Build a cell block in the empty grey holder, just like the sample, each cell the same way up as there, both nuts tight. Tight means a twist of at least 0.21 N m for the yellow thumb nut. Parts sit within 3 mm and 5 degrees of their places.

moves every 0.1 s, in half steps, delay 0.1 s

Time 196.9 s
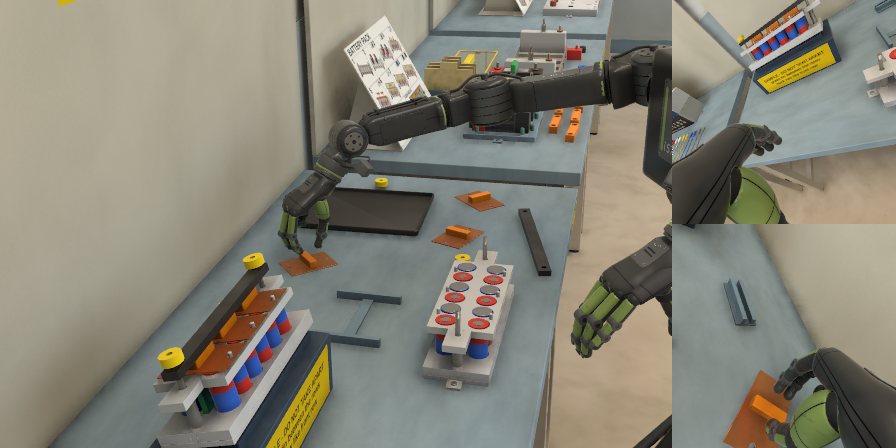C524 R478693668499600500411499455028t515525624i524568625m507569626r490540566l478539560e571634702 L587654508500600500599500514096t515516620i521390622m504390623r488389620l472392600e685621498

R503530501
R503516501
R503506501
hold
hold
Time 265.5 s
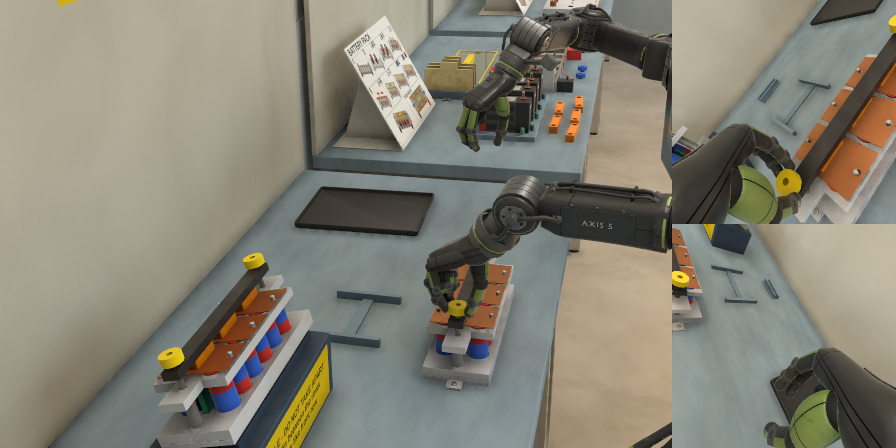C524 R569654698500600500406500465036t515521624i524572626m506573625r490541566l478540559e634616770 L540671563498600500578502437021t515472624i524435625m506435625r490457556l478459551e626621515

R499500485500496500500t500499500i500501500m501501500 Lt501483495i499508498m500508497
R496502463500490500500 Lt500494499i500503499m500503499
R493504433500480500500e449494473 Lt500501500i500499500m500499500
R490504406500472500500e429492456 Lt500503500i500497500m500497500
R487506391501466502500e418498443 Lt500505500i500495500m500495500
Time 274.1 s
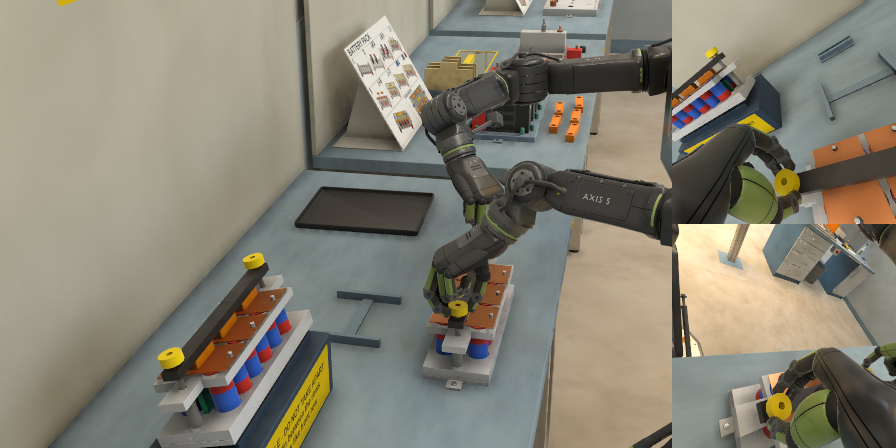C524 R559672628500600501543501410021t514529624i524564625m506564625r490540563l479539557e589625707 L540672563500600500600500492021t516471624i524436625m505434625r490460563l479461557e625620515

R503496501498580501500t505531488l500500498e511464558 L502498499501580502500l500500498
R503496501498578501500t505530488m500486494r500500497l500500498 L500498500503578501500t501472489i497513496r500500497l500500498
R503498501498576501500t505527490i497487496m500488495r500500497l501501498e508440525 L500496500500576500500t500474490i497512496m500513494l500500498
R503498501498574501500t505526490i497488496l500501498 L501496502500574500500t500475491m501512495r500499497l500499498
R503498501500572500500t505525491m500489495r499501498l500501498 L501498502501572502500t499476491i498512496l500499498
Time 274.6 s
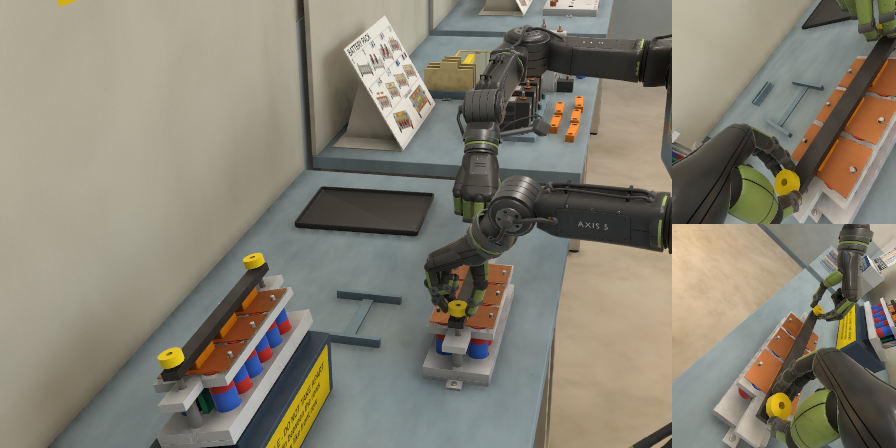C524 R560672628499600500472500404021t514529624i524564625m506564625r491540559l479540554e592615721 L541672563500600500570500428021t517471624i524436625m505435625r490460559l479460554e625620515

R503498501499572498500t504524492i498489497m500489496l500501498e500486494 L501496502501572502500t499477491i498511496m501511495r500499498l500499498
R504500501499578498500e492540490 L501498502500578500500t499477492
R503498501500590500500t504523492r500501499l500501499e486558471 L501498502500588500500r499499499l500499499e427500539
R502498499500600500500 L501496502500598500500t498477492m499511496
R502498499500606500500r500501499l500501499 L501496504498606501500t498476492r499499499
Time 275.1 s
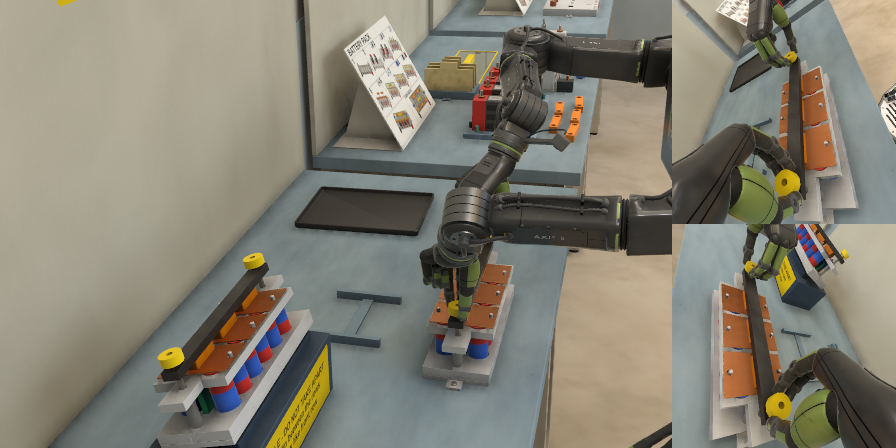C524 R560672628500600500415499448022t515529624i524565625m507565625r490541557l478541552e592615719 L540672563499600501503501400021t516472624i524436625m507435625r490459557l478459551e612621522

R502498499500608500500r500501499 L501496504498608501500
R502498499502608499500m499489496r500502499 L499496504500608500500t499475491i498512496m500512495r500498499
R503498501502596499500t503512497i499495499m500495498r500501500e496508406 L500496506499596498500t499487497i499506499m500506498r500499500e434492574
R503498501502576499500t501500500i500501500m501500500r500499501 L502496506497576499500t500501500i500501500m500501500r500501500
R503498501502550499500t501498500i500503500m501502500l500500501 L503496508498550501500t500502500i500498500m500498500
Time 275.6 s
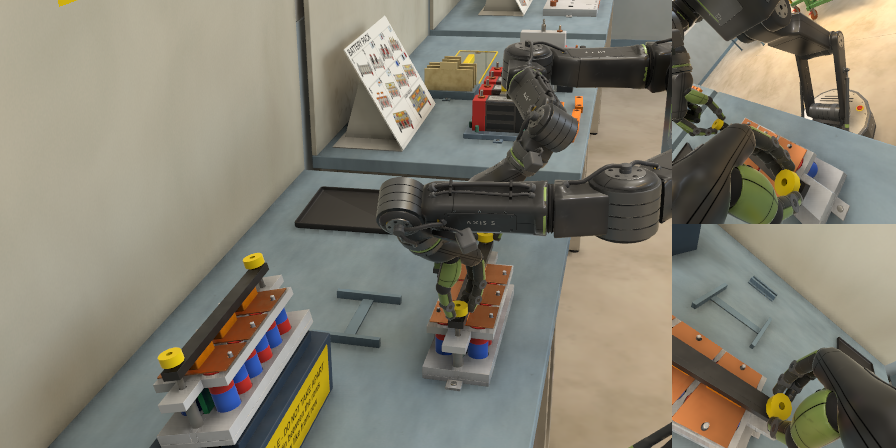C524 R560672628499600499407499536022t514527624i524565625m506565625r490543556l478542551e589617698 L540672563499600501422500437022t516472624i524435625m506434625r490457556l478458551e592622539

Rt501497500i500505500m500504500 L502496506497522499500t499504500i500496500m500496500r500501500
Rt501494500i500508500m499507500r500499502l500499502 L503496503497506499500t498506500i500493500m500493500r500501502l500501501
Ri500505500m499507500r500499504l500499503 Lt498505500i500493500m500495500r500501504l500500503
Rt500497500m500504500l501498505 Lt499503500i500496500l500501504
Rr500500506l500499503 Li500499500m501499500r500500506
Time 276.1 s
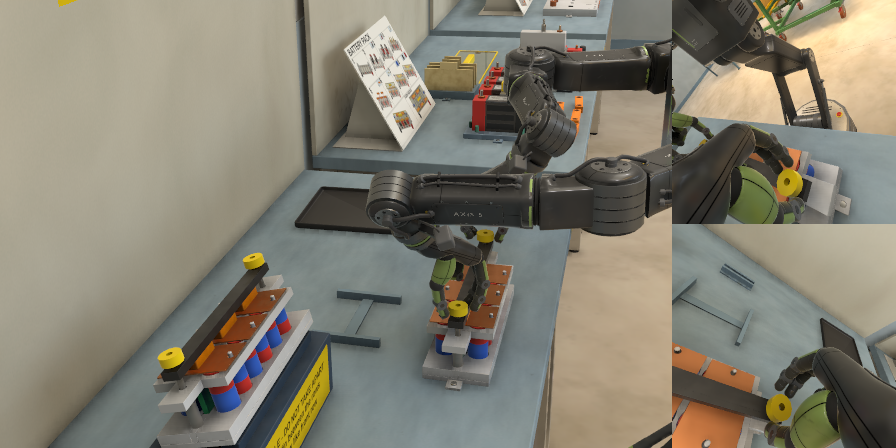C524 R559672628499600500413500550037t515521624i524572625m506573625r490540560l478541554e589618692 L540672563500600501413500450036t516479624i524428625m506428625r490460559l478459553e589621543

Rl500500503 Ll501502505
R504498501r500500504l500500502 L504498501r500500504
hold
Rl501499502 Lr500500502l500500502
Rr500500501l501499502
hold
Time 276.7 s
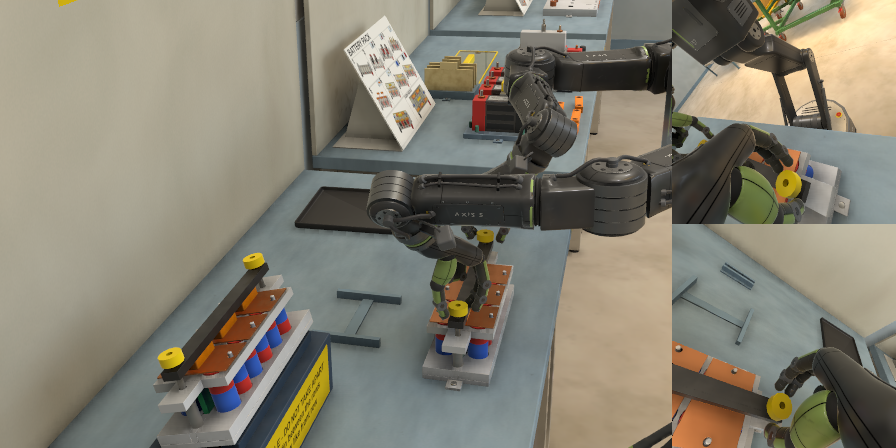C524 R560672627500600500413500550037t515521624i524572625m507573625r490540566l479539559e589618692 L540672563500600500413500450037t515479624i524428625m507428625r490460566l478461559e589621543

R503498501500498500500 L504496501500496500500
R503498503500478500500 L503496501500476500500
R503498503498452501500 L503498503500452500500
R501498504498422501500e500488570 L505498503498424501500
R501498504500400500500 L504498501498400501500
R503496503500390500500e510494594 L503496501501390502500e579498426
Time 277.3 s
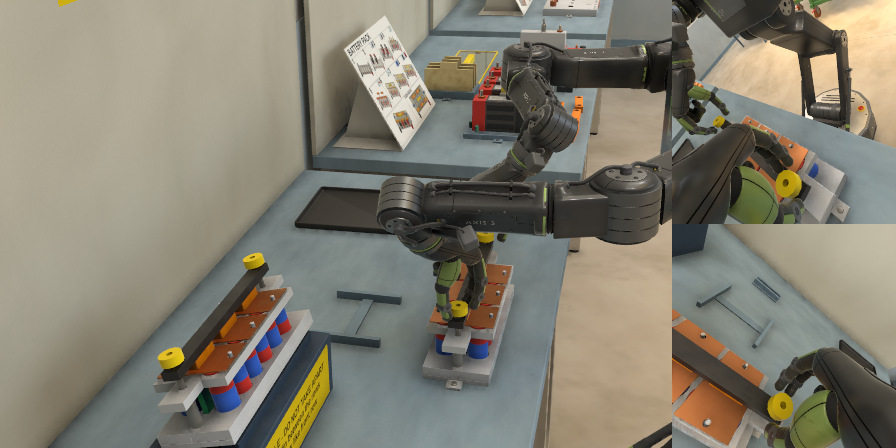C524 R560672627500600500404500527037t515521624i524572625m507573625r490540566l479539560e589617700 L540672563500600500428500430037t515479624i524428625m507428625r490460566l478461560e594622537

R503496501498390501500 L503496501503390501500
R503496501498400501500e515500571 L503496501503398501500
R501498502498410501500e513492544 L503498501501410502500
R499496503498416501500 L503498501501416502500e563496462
R501496502497422499500 L503498501502420499500
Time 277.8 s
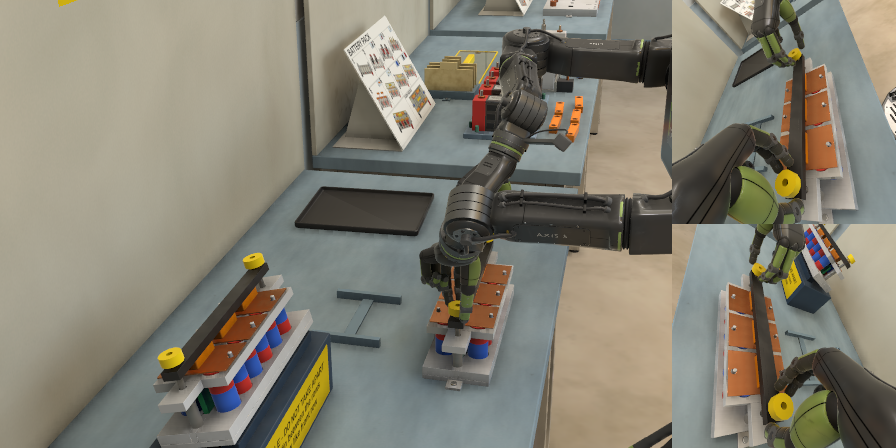C524 R560672628500600501423500436037t515521624i524572625m507573625r490540566l479539560e592615720 L541672563500600500517500401037t515479624i524428625m507428625r490460566l478461560e615621520

R500494500497426499500 L501492502503424501500
R501500502500424500500 L503500503500426500500
R501498502498422501500e494564477 L503498503500424500500
R503498501498422501500 L505498503500424500500
R505500503500422500500 L503496501500422500500
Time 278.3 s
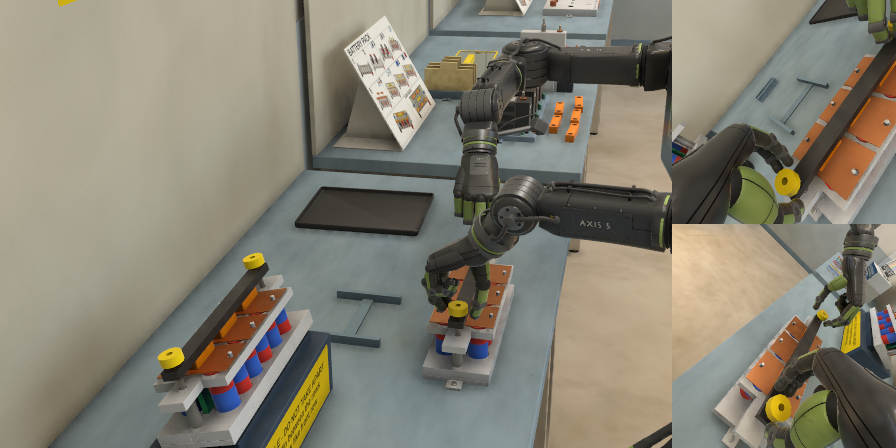C524 R560671628499600500484500401037t515521624i524572625m507573625r490540566l479539560e592624720 L541672563500600500578500437037t515479624i524428625m507428625r490460566l478461560e626620515

R503496501501418502500 L503496501500418500500
R501498502500416500500t500502500i500498500m500497500 L501496502500416500500t500498500i500502500m500502500
R503498501500424500500t500509500i500492500m500491500e490488417 L501496502500424500500t500491500i500509500m500508500
R503498501500438500500t501510498i500496499m500495498r500500499l500500499e496476430 L501498502498436501500t500490498i499504499m500504499r500500499l501500499
R501498502501476502500t500505500i500495500m500494500r499500500l500499500 L501498502498474501500t499496500i500505500m500505500r500501500l501500500
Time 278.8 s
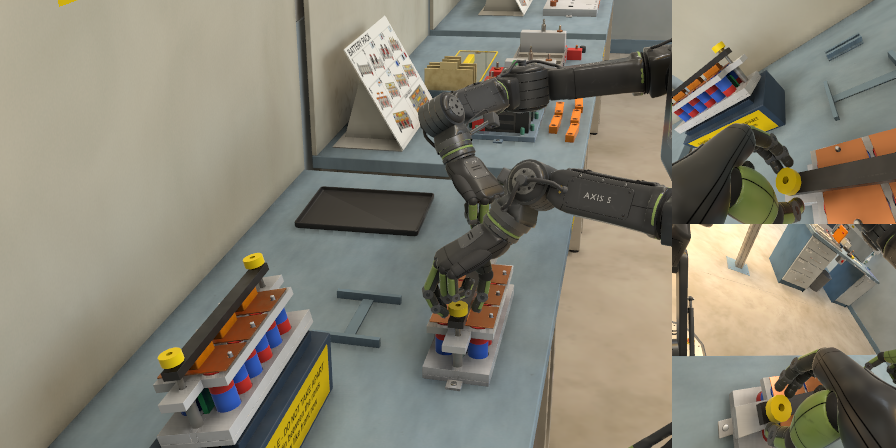C524 R560672628500600499560499420032t515523624i524570625m507570626r490540566l479539560e589628703 L541672563500600501599500512032t516477624i524430625m507430625r490460566l478461560e624620516

R503498501501520502500t500498500i500496500m500495500 L503498503500520500500t500501500i500501500m500501500
R504498501501554502500i500497501m500497501l500500501 L504496501500554500500t501489498i500507499m499506499r500500499l500500499
R503498503501574502500i500496500m500501500 L505498503500574500500t502477493i499511497m499510496r500500497l500500497
R501498504500582500500t501515497i499497499m499496498r500500499l500501499 L503498503500582500500t502475492i498514496m499512495
R501498504498582501500t502526492i498490496m499489495r501500497l501500497 L503498503500582500500t502475490i498516495m500514494r500500497
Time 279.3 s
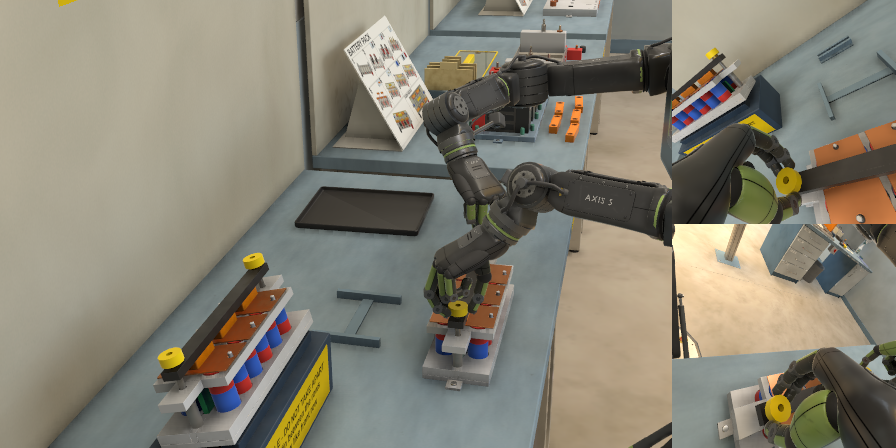C524 R560672627499600500542500409027t515523625i524564626m507565626r490540566l479539560e590627709 L541672563500600500600500491023t515471624i524433626m506433625r490460565l479461558e626620515

R501498502498580501500t503534488i498486495m499484493l501500497 L503498503501580502500t503473489i497517494m500515494r500500497l501499498
R503498501498578501500t502523493i498489496m500488495r500500497l501501497e508456537 L503496501503578501500l501499498e496504501
R503496501500576500500t502525491i498488496m500486494r500500497l501501497e502466518 L503496501500576500500r500500497l501499498e470498512
R503498501500574500500t503528490i497487496r500500497 L503496503500576500500r500499497l500500498
R503498501498576501500m499485494r500500497l500500498 L503496503500576500500
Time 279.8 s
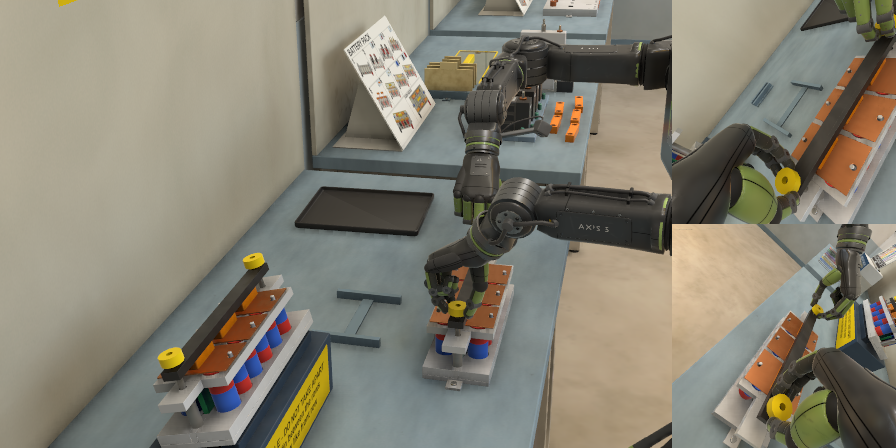C524 R560672628499600500471500404022t514527624i524563625m506565625r490540562l479540556e592620722 L541672563500600500568500427021t514470623i524434625m506434625r490460561l479460555e624620515

R503498503500580500500t504527491i498488496m499486494r500500497l500500498 L503496503501580502500t504474490i498515495m500514494r500499497l500500498
R503498503500584500500t504525491i498489496l500500498 L503496503501584502500e435502534
R503498501500594500500t503523492m499487494r500501497l500501498 L503496503500592500500
R503498501500602500500t503522493i498490496m499488495 L503496503498602501500t505475491i498514496m500513495r500499499l500499499
R503498503500606500500t503521493l500501499 L504496505498606501500
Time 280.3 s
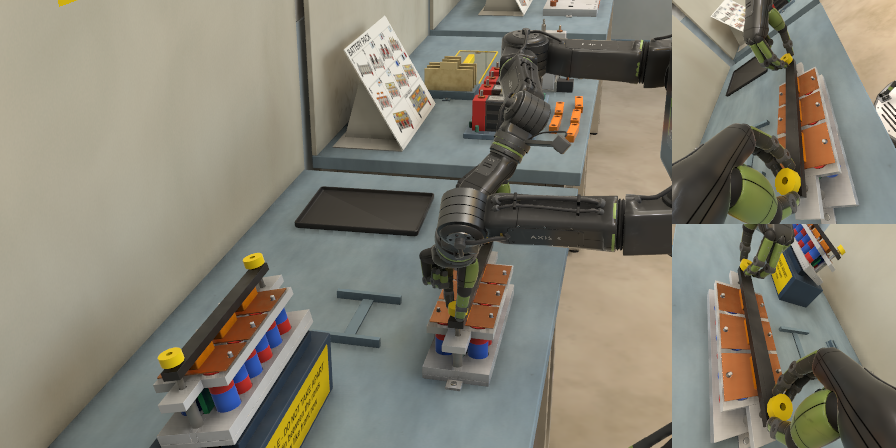C524 R560672627500600500413500452022t514528624i523563625m506565625r490540558l479540553e591616717 L540672563499600501498501400021t514471624i524435625m506434625r490459557l479460552e609621524

R503498503500608500500r499501499l500501499e489502403 L506496504498608501500r499499499l500499499e419492573
R505498503502608499500t503522493 L505496503498608501500i497513496m500511496r499499499
R505496503502606499500t502518494i499491497m500490496 L505496503498606501500t503479493i498510497m500508497
R505496503502588499500t501507498i500497499m500496498r501500500 L507496502497586499500t501492498i499504499m500503499r501500500
R507498502502562499500t500499500i500501500m500501500l500499500e504512454 L507496502497562499500t499501500i501499500m500499500e473464540
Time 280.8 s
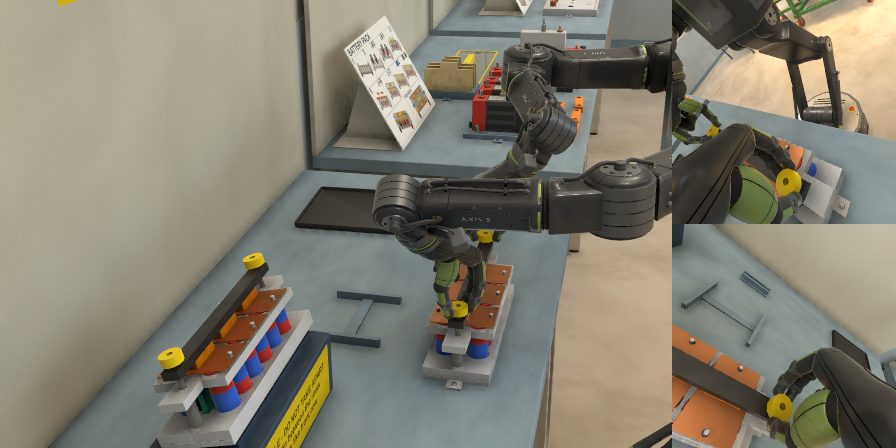C524 R559672628500600499411500546022t515527624i523564625m505565625r490541556l478542551e589618693 L540672563499600501416500446022t516472624i523435625m506435625r490458556l478458551e590621542

R507496502500516500500t500497500i500503500m500503500 L505496503497516499500t499502500i501497500m500497500
R504496501500470500500t500495500i499505500m500505500 L504496501496470501500t499503500i501495500m500494500
R503498501500430500500t500494500i499506500m500506500r499499502l500500503 L504498501498432501500t499505500i500493500m500493500r499501504l501502502e523504469
R503498501500406500500t500496500i500506500m501505500r499499506l501499503 L504498499498406501500i499495500m500496500l500502505
R503498501500396500500i500503500l501499506e500484590 L502498499500394500500r499501507l500501504e555504436
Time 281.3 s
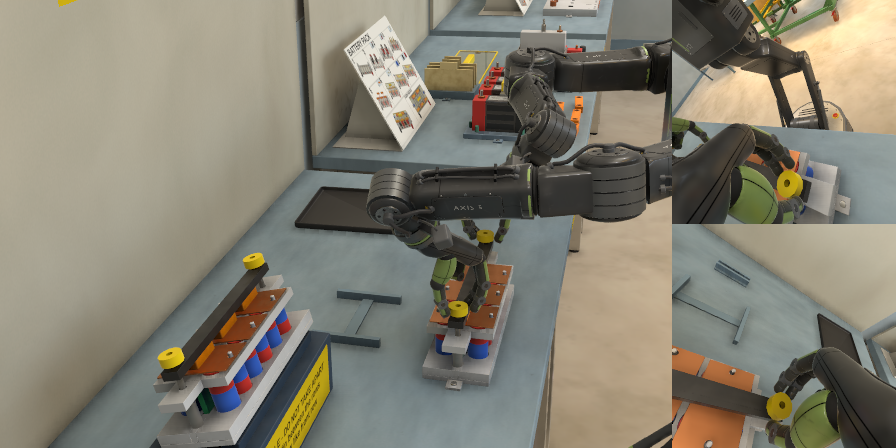C524 R560672628500600500411500546032t515523624i523569625m505570625r491541557l478541552e589618693 L541672563500600500415500447032t515477624i525430625m506430625r491459557l479459551e590616542

R503500501500392500500 L502500499500392500500t501500500m501500500l500501503
R503498503500392500500r500500502l500499504 L503498501500392500500t500499500r500500504l500500502e580500429
R503498503498394501500r500500502 L503496501501392502500
R501496504497402499500t500501500r500500502e515500565 L503496501501402502500r500500502l500500502
R501496502497412499500r500500502l500500501e512492542 L503496501501412502500r500500502
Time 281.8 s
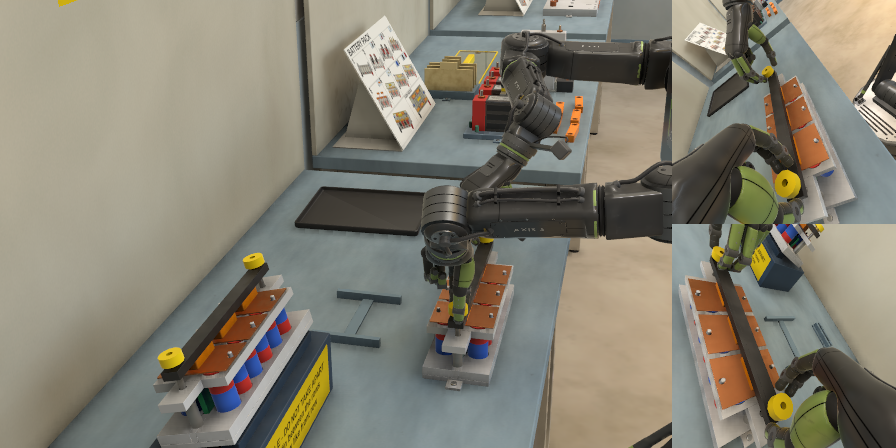C524 R560672628500600501412500452037t515521624i523572625m506573625r490540563l479539558e591617716 L541672563500600500498500400036t515479624i524428625m507428625r490460564l478460557e608617524

R500496500498418501500r500500502 L503498501501418502500l501500502
R501500502498422501500 L503498501501422502500
R501498502497424499500 L503498501501424502500
R501496502497424499500e494548483 L501496504501424502500
R501498502498422501500e494560468 L503496503500424500500e523500494
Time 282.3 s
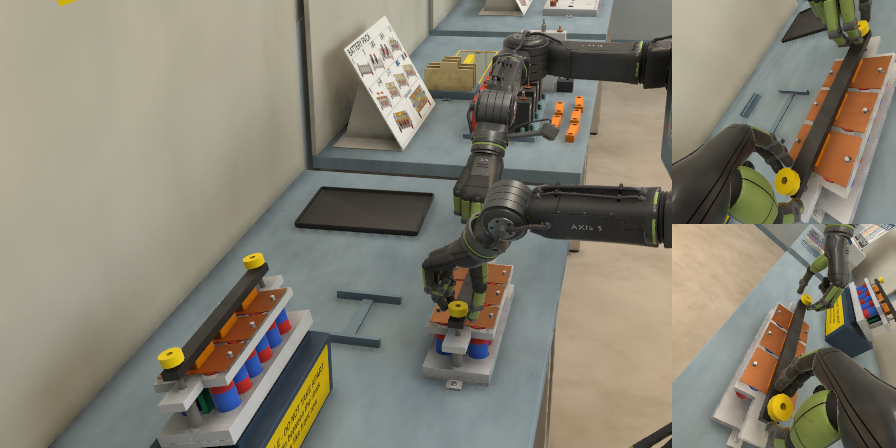C524 R560672628500600501469500405036t515522624i523572625m506573625r490540566l478539559e592619722 L541672563500600500568500426036t515479624i524428625m507428625r490460566l479460559e624617516

R503498501498422501500 L503498503499424498500
R503498501500422500500 L501496504500422500500
R503500501500420500500 L503498501500418500500
R503498501500420500500t500505500i500495500m500494500 L500496500501420502500t500494500i500506500m500505500l500501501
R503498501501430502500t500511500i500489500m500489500e492480425 L501496502501430502500t500497500i500502500m500501500
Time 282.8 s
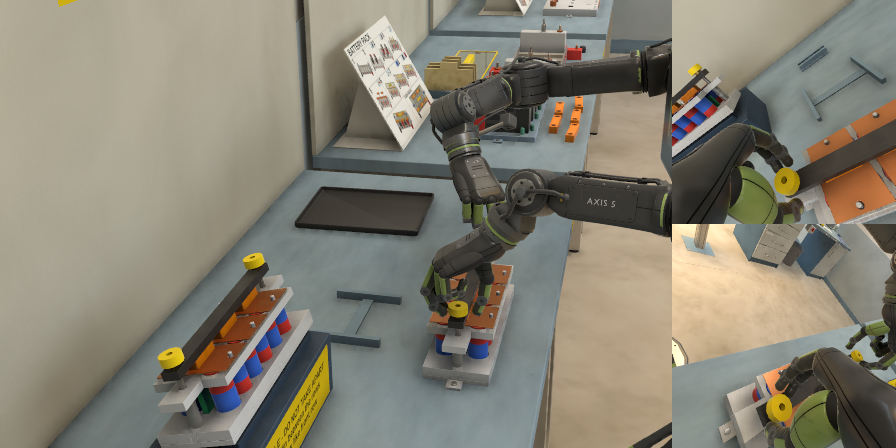C524 R560672628500600500540500408036t515522624i523572625m506573625r490540566l478539559e590629710 L541672563500600501599500489036t515479624i524428625m507428625r490460566l479460559e626617515

R503496501501448502500t500507500i500492500m500492500 L501496502500446500500t501487498i499506499m499505499r500500498l500500499
R503496501501490502500t501506499i500500499m500500499r500500499e500486487 L503496501498488501500t500496500i500505500m500504500r500501500l501500500
R503498501500532500500t501516495i499498498m500497497r500500497l501500498 L503498501498532501500t500497500i500504500r500500501
R503498503500560500500t502528490i499492497m499492495 L504498501500560500500i501500500m500499500r500500501l500500501
R504498501500574500500t503528489i499489497m499490495r500500497l501501497 L505498503500574500500t501485496i499505498m500504498r500499498l500500499
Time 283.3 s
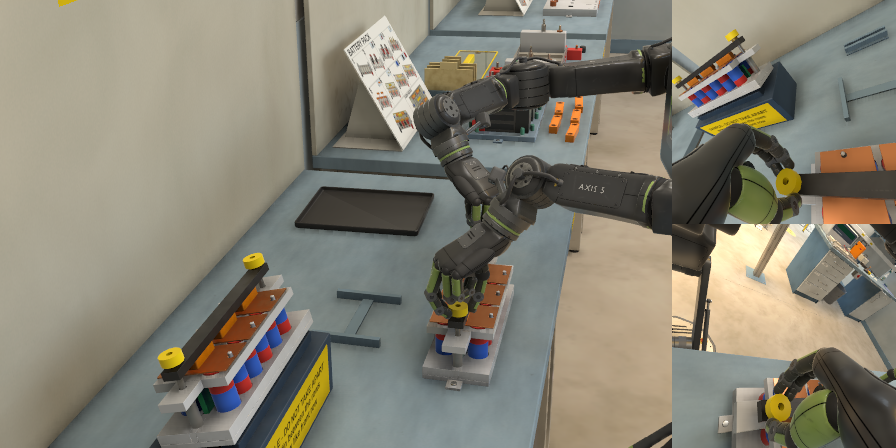C524 R559672628500600500562500421025t515527624i523566624m506566624r490540565l478539559e589626702 L540672563499600501599501515025t515473624i524433626m506433625r490460566l479461559e623616516

R506498498501580502500t504529489i498486496m499487495r500500497 L505498503500580500500t502474490i498511496m499510495r500500497l500500497
R504496499499578503500i498486496m500487495l501500498 L503496501500578500500t503470488i498514495m499514494r500500497
R504496499498578501500r500500497l500500498 L501496502501576502500t503473489i498514496r500500497l501499497
R504498499498578501500t504530488l500500498 L501496502501576502500t503472489i498516496m500516495r500500497l501499497
R504498501498576501500r500501497l500500498e507452521 L501496502501576502500m501515495r500500497e469492514
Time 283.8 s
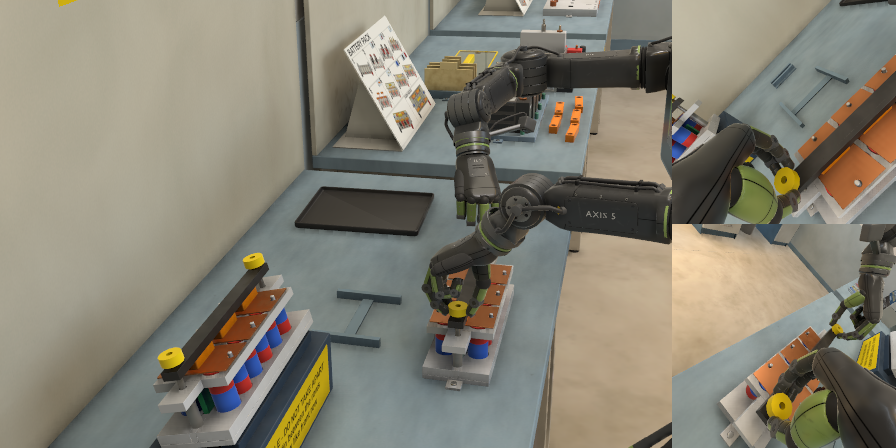C524 R560672628500600501497501400021t514528624i523564624m506564624r490540561l479540555e592624719 L541672563500600500585500448021t516469624i523434625m505433624r490460563l479461557e627618514

R504498501498574501500e503464508 L501496504500576500500t502472488i498515495r500500497l500500498
R504498499500576500500r500501498l500501498e499490498 L503496503500578500500r500499497l500500498
R504498499501580502500 L503496503500580500500t501473489i498513495m499513494l500500498e442506528
R504498499501584502500t505529489r500501498 L503496503500584500500t501474490i498512496m499512495r500499498l500499498
R504498501501592502500 L503496503500594500500r500499498
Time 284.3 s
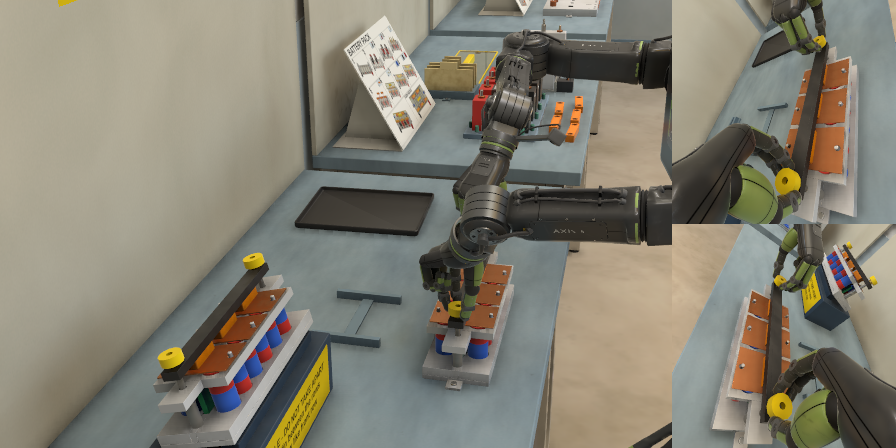C524 R560672628500600500438501422021t514529624i524564624m506565624r490541558l479540553e592617721 L540672563500600500537500407021t516470624i523435625m506434625r490459559l479460553e616617519

R504498501501602502500t506529489m500488495r499501499l500501499 L503496503500602500500t501473489
R502498499501608502500e485498410 L504496505500606500500i499513496r499499499l500499499e414498572
R502498499501608502500 L506496504498608501500e418488578
R504498501501608502500i498488496r500501499 L506496504498610501500
R504498501501604502500t504522493i498491498m499491497 L506496504497606499500t501478492i499509497m500509496r500499499
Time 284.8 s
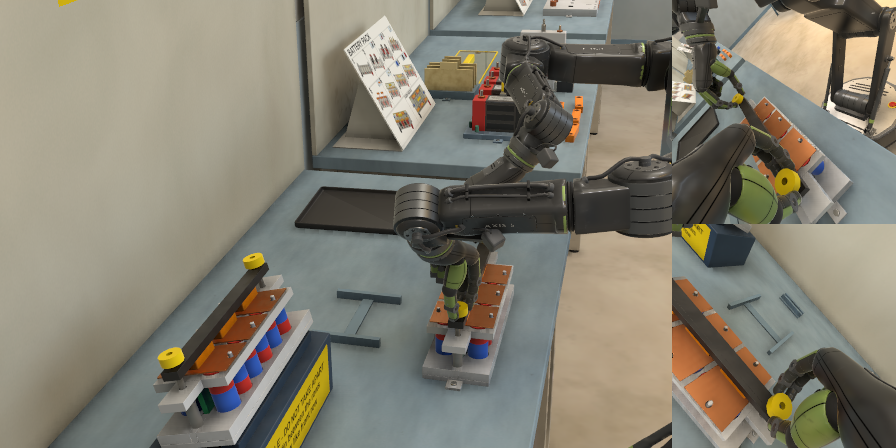C524 R560672628500600500400500501021t514529624i524564624m506565624r490542556l478542551e589616703 L540672563499600501450500413021t516471624i523435625m505434624r490458557l478459551e596617535

R504498501501586502500t501508498i499497499m500497499r500501500e505516418 L506496504497586499500t500492498i499503499m500503499r501500500e459492556
R504498501501564502500t500499500i500501500m500501500r500499500 L506494504497562499500t500501500i500498500m500499500
R504498501500534500500t500496500i500502500m501503500 L505494503498534501500t500502500i500496500m500496500r500501500
Rt500495500i500504500m500504500 L505496503498512501500t499504499i500494500m500494500
R503498501500502500500t500493500i500506500m500506500r500499502l500498504 Lt498506500i500494501m500493501r499500503l500500503
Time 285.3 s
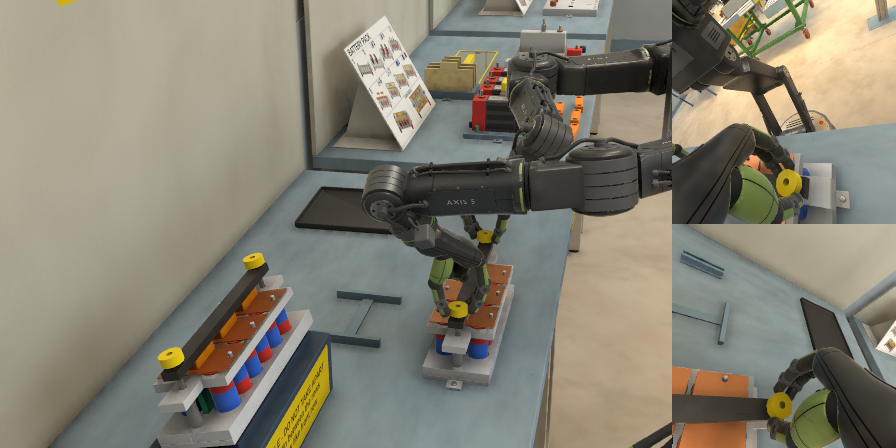C524 R560672627499600499428500570025t514527624i524567625m506567624r490542556l478542551e589620686 L540672563499600501404500472024t517474624i524434625m505434624r491458556l478458551e587615546

Rt500495500i500507500m500506500r500499506l500499503 Li500496501m501496501r500501504l500501503
R503498501500496500500i500503501m500502501r500499505l501498506 L504498499498496501500r500501508l501502506
R501498502500476500500t501500501i500500501l501500503 L502498499498476501500t500501500l500501504
R501496504500450500500i500498500r500500505l500500503 L503498501500450500500t500499500
R501496504500420500500t501501500l500500502e495478567 L504498501500420500500r500500502l500500502
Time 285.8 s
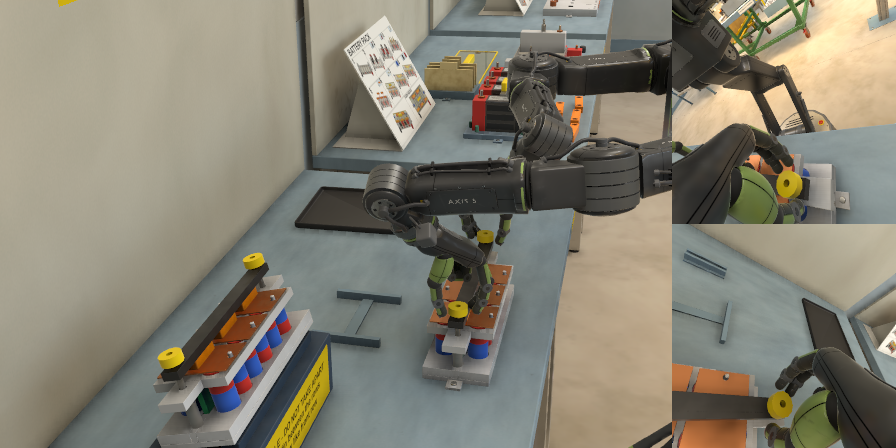C524 R560672627500600500425500566038t514521624i524574626m506573625r490540561l478540556e589619687 L540672563499600500405499467037t515480624i524428626m506428625r490460563l479460556e587616546

R501498504500398500500 L504498501500398500500
R503498503500388500500 L504496501500386500500r500500501e567498427
R504496501498384501500r500500501l501500501e509494598 L503496501500384500500l501500501
R503496501498388501500 L503496501503388501500
R501498504498392501500e516496573 L503496501503392501500l500501501
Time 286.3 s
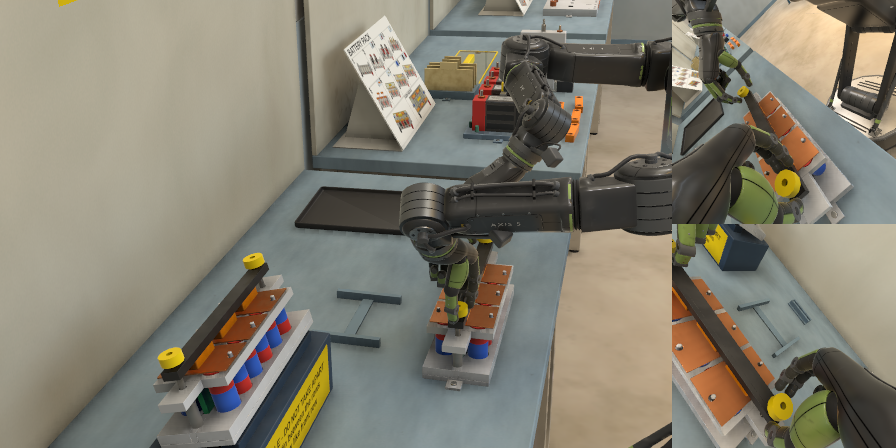C524 R560672627500600501402500480036t515522624i524572625m506572625r490540566l478540558e590616709 L540672563500600499468499405036t515479624i524428626m506428625r490460566l478460558e601616530

R501498504497404499500l500499501 L503498501501404502500l500501501
R501496502497418499500 L503496501501416502500
R501496502498424501500 L503496501501424502500
R501498502498426501500 L503498501500426500500
R501498502497426499500 L503498503500426500500
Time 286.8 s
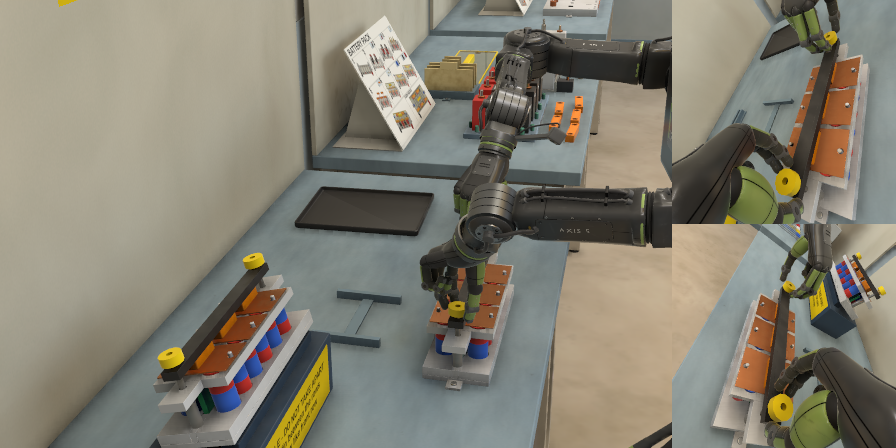C524 R560672628499600501451500413036t515522624i524572625m506572625r490540566l479539560e592617722 L540672563500600500551500414036t515479624i524428626m506428625r490460566l479461560e621617517

R501498502498426501500 L503496503501426502500e528496491
R503498501498424501500e492552463 L503496503501426502500
R503498501500424500500 L503496503500426500500
R503500501500424500500 L503498503502424499500
R503496501501428502500t500511500i500489500m500489500 L501496502500428500500t500489500i500511500m500511500
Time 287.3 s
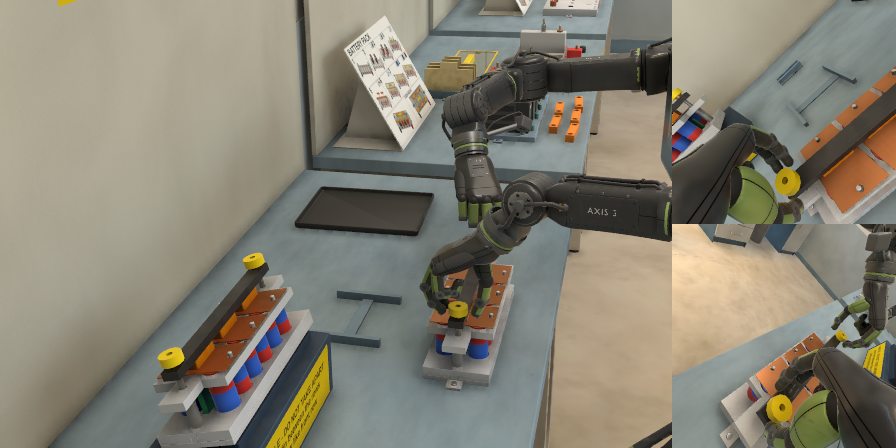C524 R560672628500600499511499401036t515522624i524572625m506572625r490540566l479539560e591628716 L541672563499600500591501459036t515479624i524428626m506428625r490460566l479461560e627617514

R503498501501436502500t500507499i500497500m500496499r500500499l500500499 L501498502500434500500t500492499i499505499m500503499l500500499
R503498501500466500500t500503500i500497500m500496500r500500499l501500500 Lt500497500i500505500m500504500l501500500
R503498501500512500500t499502500i500499500m500498500 L503498501500510500500t501498499i499504499m500503499
R503498501501548502500t500515497i499492499m500492498r500500499l500500499e504494545 L504496501500548500500t502485496i499510498m500509498r500500498l500499499
R503498501501566502500t502527491i498486496m499487495r500500497l500500497 L504498501500568500500t503473491i498515496m499514495r500500497l500500497
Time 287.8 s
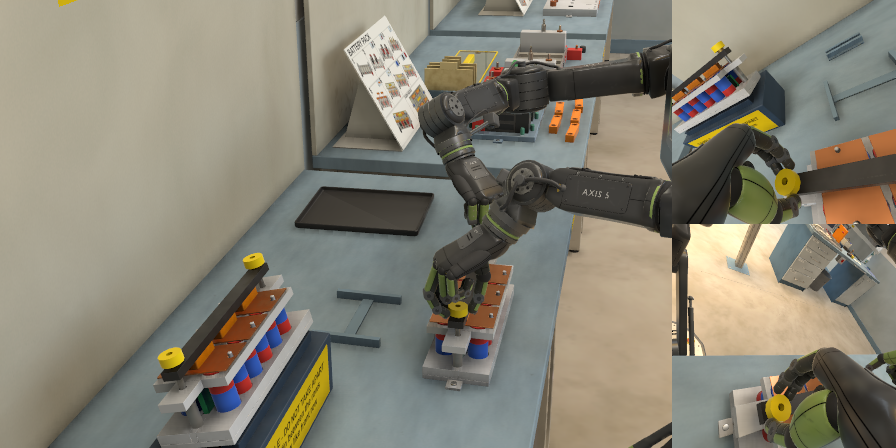C524 R560672628500600500552500414027t516525624i524567625m506566625r490540565l479539560e590630706 L540672563500600501600500502026t515474624i524433626m506433625r490460566l479461559e625617515

R503498501500574500500t503525492l501500497 L504498501500574500500t503469488i498518494m499516493
R503498501498576501500t503523493i499489497r500500497e508466550 L503496501500576500500r500500497l501500497
R503498501498576501500t503522493m500489496r500500497l501501497 L503496501501576502500r500500497
R504498501498576501500i499490497m500490496 L503496503501578502500t502472489m500515494l501499498
R504498501500576500500t503524492i498489496m500489496r500500497e504472513 L503496503501578502500t502474490i497516495r500500497l500499498e480498509
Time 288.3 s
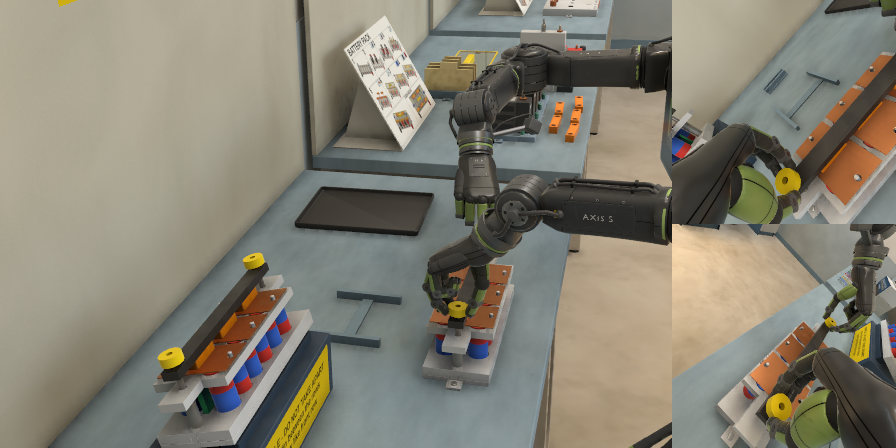C524 R560672628499600500488500401021t515527624i524564625m505564625r490540562l479539556e592622721 L541672563500600500580500440020t516470624i525435626m505434625r490460562l479461556e626618515

R504498501500578500500t504525491r500501497l500500498e499488498 L503496503500576500500t501475491i497515495m500513495l500500498
R504498501500580500500t505527490i498488496m500488495l500500498 L503496503500578500500t501476491r500499497l500500498
R504498501500584500500t505526491r500501498l500500498 L503496503500586500500t501477492i497514496l500499498
R504498501500590500500t505524492r499501498l500501498 L503496503500592500500t502478492i498513496m501512495r500499498
R504498501500598500500i497489496 L503496503500598500500i498512496
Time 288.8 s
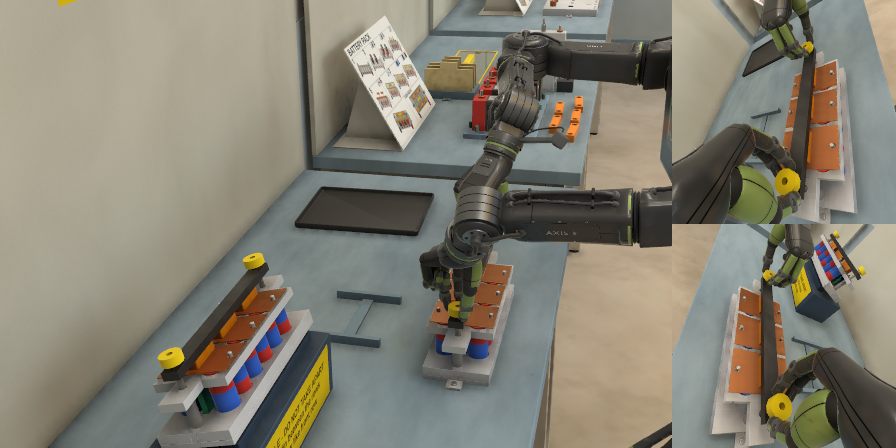C524 R560672628500600500425500434021t514528624i524564625m506564625r490541558l479540553e592617720 L540672563500600500519500402021t515471624i524436625m505435625r490459558l479460553e614618521

R504498501500606500500 L503498503500602500500t502478493m500511496r499499499l500499499e415500568
R504498501500608500500t504522493i498489497m500489496r500501499l500501499 L505498503500606500500t502478493e418494576
R504498501502608499500t504519494i499490497m500490496l500501500 L505496503498606501500t501481494i498509497m500509496
R504498501502590499500t501508498i500496499m500496499 L505496503498590501500t500492498i499504499m501503499r501500500e444496565
R504498501502566499500t500499500i500501500m500501500r500499501l500499500 L505496503498566501500t500500499i500499500m501499500l500501501
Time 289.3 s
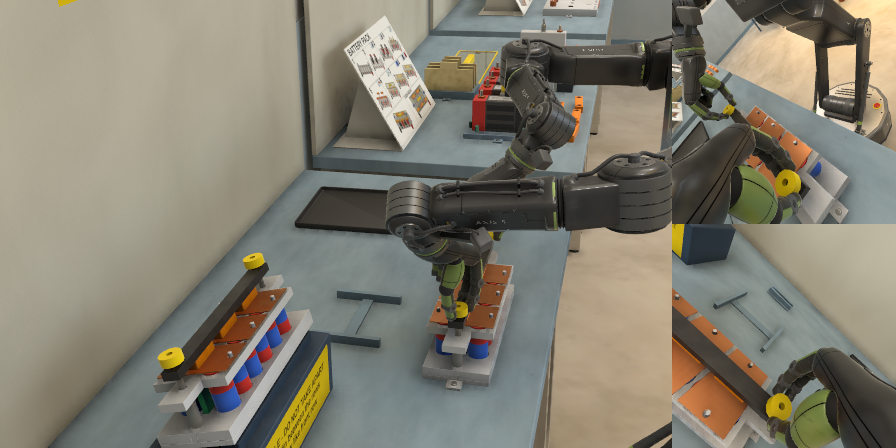C524 R560672628500600499403500523022t515528624i524564625m506564625r490542556l478541551e589617700 L540672563499600501432500427021t515472624i524436625m506436625r490458557l478458551e593617537

R506498500502522499500t500498500i499503500m500503500 L505496503498520501500t500502500i500497500m500496500
R506498500502476499500t501496500i499505500m500504500 L503496501497474499500t500503500i500495500m500494500
R503498501502436499500t501493500i499507500m500506500r500500503l501499503e500488551 L503498501497436499500t499505500i500492500m500492500r499501502l500500502e527502468
R503498503500408500500t501495500i500507500m500506499r500499504 L504498501498408501500m500496500r499502506l500500503
R503498503500396500500t500498500i500504500r500498504l501499506e507494590 L504498499498396501500t500503500i500496500m500498500l500501503
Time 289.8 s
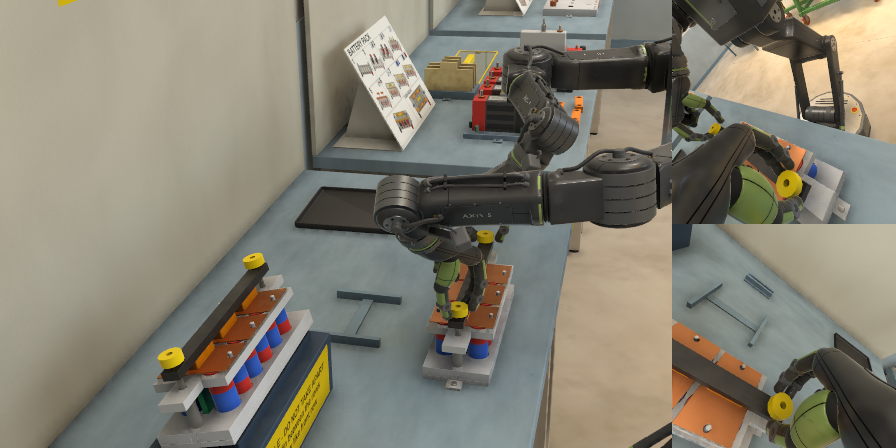C524 R560672627499600500404500526031t515523624i523569625m506570626r490541557l478540551e589618698 L540672563500600500429500430032t515477624i524431625m507430625r491458557l478459552e592617539

R503498503500394500500i500501500m500501500r500499505 L502496499500392500500t501500500i500499500l501503504
R501498504499398498500i500499500r500500504 L503496501501396502500t500499500r500500502l501502503e581496438
R501498504499404498500r500501503l500500502 L503498501501402502500t500499500r500500502l501501504
R501496504498410501500m500499500r500500502l500500502 L503498501501408502500r500500502l501500502
R499496503498418501500r500500502 L501496502501416502500r500500502
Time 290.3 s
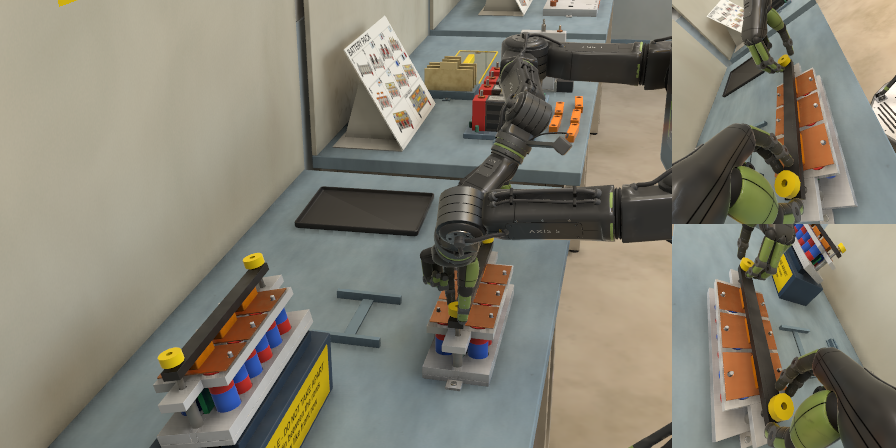C524 R560672627500600501422500437037t515521624i523573625m506573625r490540564l479539558e591618719 L541672563500600500515500401036t515479624i524427625m507428625r490460564l479462558e612617521

R499498503499422498500e503500508 L501496502501422502500l500499501e530504484
R499498503499424498500 L503498501501424502500
R500496500498424501500 L504496501501424502500
R503498501498424501500e494560470 L505496503500424500500r500500501
R503498503500422500500 L503498503500424500500
